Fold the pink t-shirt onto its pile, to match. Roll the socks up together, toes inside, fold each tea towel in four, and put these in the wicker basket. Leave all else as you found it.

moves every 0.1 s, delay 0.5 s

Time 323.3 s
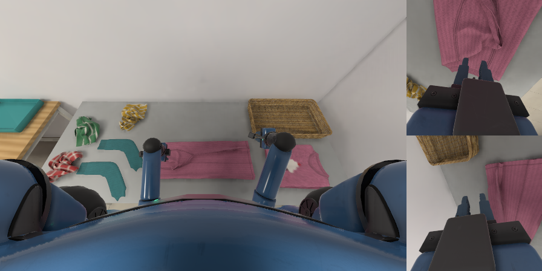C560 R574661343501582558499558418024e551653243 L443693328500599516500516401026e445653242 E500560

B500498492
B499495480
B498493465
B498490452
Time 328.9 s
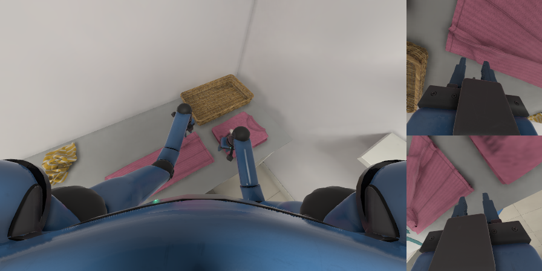C560 R525688334480597509598520506036e551653252 L474695369495600498427495432036e456641292 E500560

R485508497498485496500 L510500514499508501500
R487507497498487497500 L509500512499507500500
R489506497498489498500 L508500510499505500500
R492504498499492498500 L506500507499504500500
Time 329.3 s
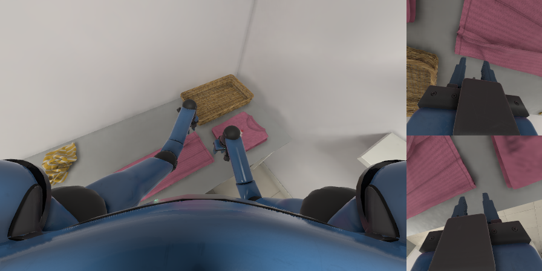C560 R518693332485599501595514529036e550653256 L479696375493600496419492441036e460636300 E500560

R495502499499494499500 L504500505500503500500
R497501499
hold
L500499500500500500500
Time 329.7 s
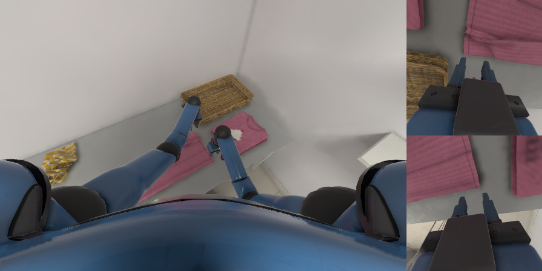C560 R513696331490599496588511546036e547652260 L483696380491600495414490449036e463629307 E500560

hold
hold
hold
R500504500e500504500 L500504499e500504500
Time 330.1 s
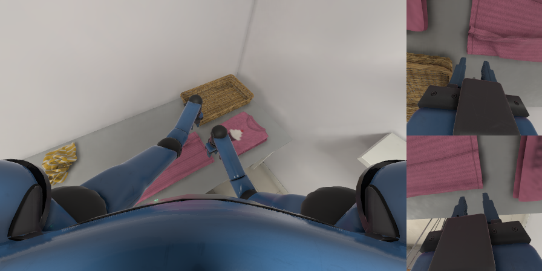C560 R512696331491599495586511549036e547652261 L484696381491600495413490451036e464627308 E500560

R500512500e500512500 L500512499e500512500
R500520500e500519500 L500520500e500518500
R500524500e500521499 L500524500e501520501
R500523500e500520499 L500523500e501519501
R500521500e500520499 L500521500e501519501
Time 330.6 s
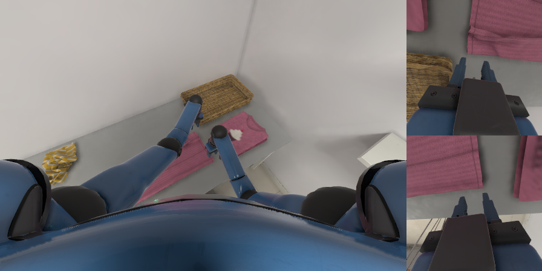C560 R512696331490599495586511549036e547653261 L484696381491600495413490451036e464628309 E500560

R500520499e500520500 L500520500e500519501
R500519499e500520500 L500519500e500520500
R500519500e500520500 L500518500e500520500
R500517500e500520501 L500517500e500520500
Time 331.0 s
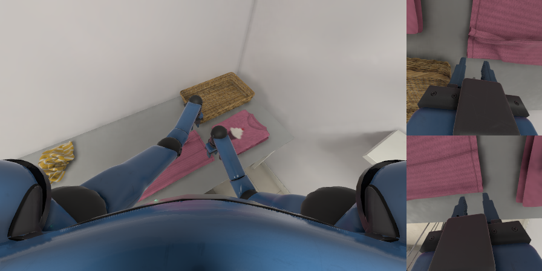C560 R512698331490599495586511549036e547652261 L484698381491599495413490451036e464627309 E500560

R500511500e499519501 L500512500e500520499
R500504500
hold
hold
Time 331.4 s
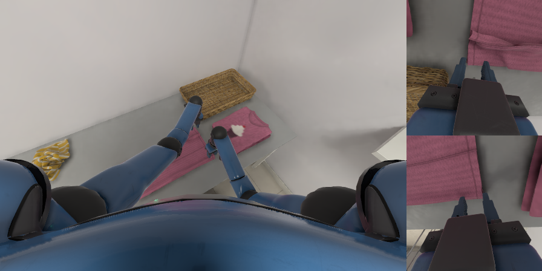C560 R512698331490599495586511549036e547652261 L484698381491600495413490451036e464627309 E500560

R500501499500500499500
hold
R501501500 L499501500
R502504500 L498504499500500501500
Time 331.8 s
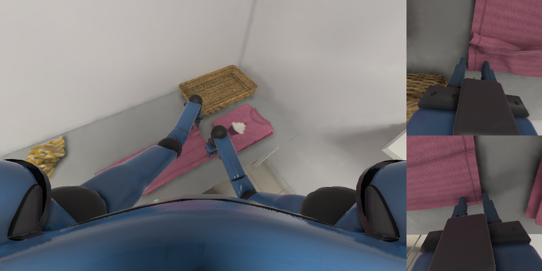C560 R512696331490599495586511549036e547652261 L484696381491600495413490451036e464627308 E500560

R502506500 L497506498
hold
hold
hold
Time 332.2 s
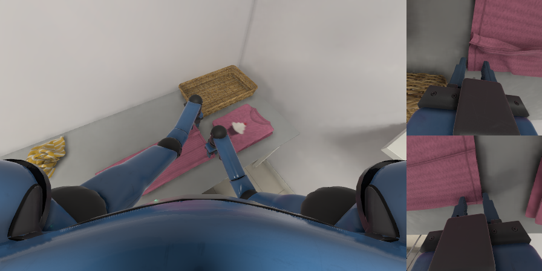C560 R512696331491599495587510549036e547652261 L484696381491600495413490451036e464627309 E500560

hold
R500501499 L500501500
R500502499 L500502500
R500502500 L500503500
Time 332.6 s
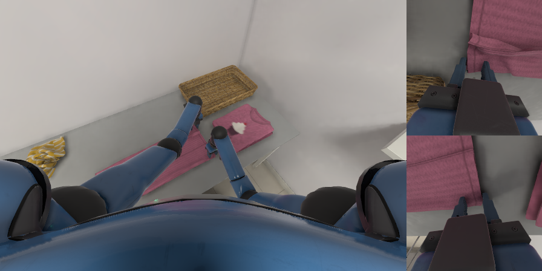C560 R512698331491599495587510549036e547652261 L483698381491599495414489451036e464628308 E500560

R500502500 L500503500
R500502500 L499503500
R500503500 L499503499
R500503500
R500503500
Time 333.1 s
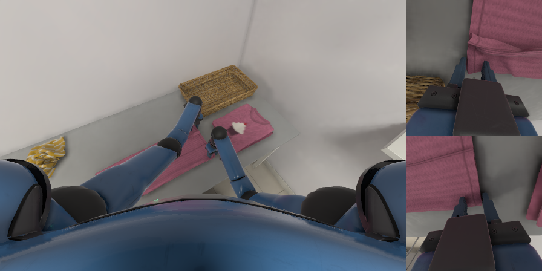C560 R512699331491599495587510549036e547652260 L483699381491599495414489451036e464627309 E500560

hold
hold
R500503500500500500497 L500503499499500500497
hold
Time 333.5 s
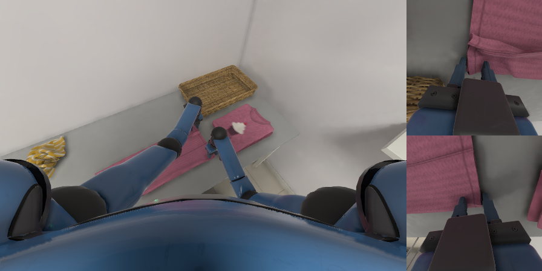C560 R512699331491599495587510549036e547652261 L483699381491599495414490451036e464627309 E500560

hold
L499503500500501500497
R500502500500500499497
L499503500500500500497
R500503500500500500497
L500504500499500500497
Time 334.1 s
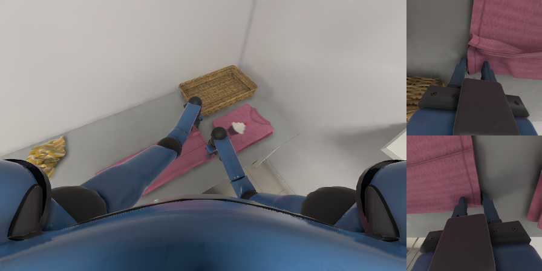C560 R512699331491599495587510549034e547652261 L483699381491599495414489451034e464627309 E500560

R501502500499500499497
L500504500500500500497
R501503500500500500497
L500503499500500500497
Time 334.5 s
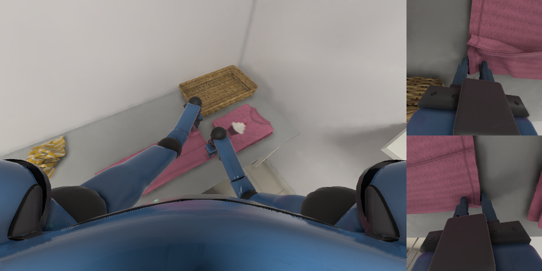C560 R512699331491600495587510549029e547652261 L483699381491599495413490451029e464627309 E500560

R501503500500500499497
L501504500500500499497
R501503500500500499497
L500504500500500500497
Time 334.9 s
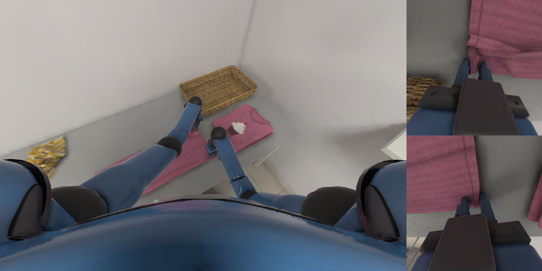C560 R512699331491599495586510549025e547652261 L483699381490599495413489451025e464627310 E500560

R500503500499500500497
L501504500500500499497
R501503501500500499497
L500504499500500500497
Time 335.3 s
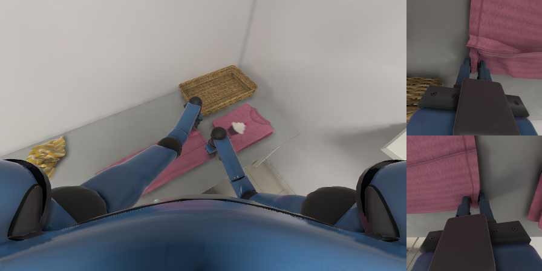C560 R512699331491600495586510549022e547652261 L483699381490599495414489451021e464627310 E500560

R500503500500500500497
L501504500499500499497
R501503500499500500497
L500504500500500500497
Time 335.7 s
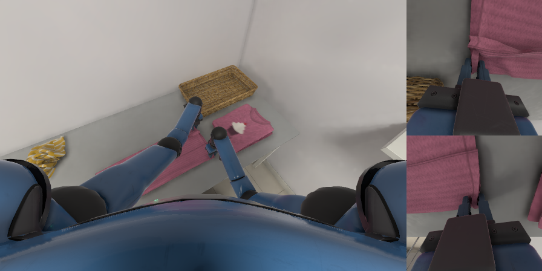C560 R512699331491599495586510549020e547652261 L483699381490599495414489451017e464627309 E500560

R500503500500500499497
L500503499500500499497
R500503500500500500497
L500504500500500500497
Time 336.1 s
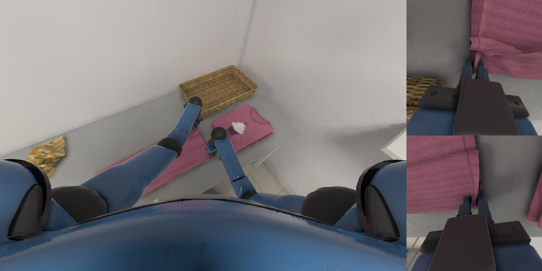C560 R512699331491599495586510549018e547652261 L483699381490599495414489451013e464627310 E500560

R500504499499500500497
hold
R500503500499500499497
hold
